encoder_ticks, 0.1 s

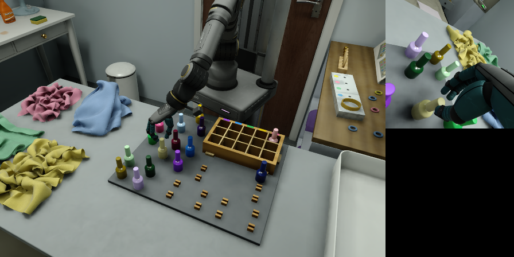R joints -42 23 -23 105 -37 38 83, 522 105 880, 0 0 -100, 82 -57 0, 18, tips 13 24 105, 20 55 105, 6 55 105. Torso joints 472. Base. Camera 948 589 1439, -59 -50 -64, -65 76 1
1565,2311,1787,3238,1631,2485,2998,18,13,24,105,20,55,105,6,55,105,472,0,0,2048

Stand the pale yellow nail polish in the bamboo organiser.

1562,2331,1784,3243,1624,2465,3018,9,13,29,105,20,50,105,6,50,105,472,0,0,2048
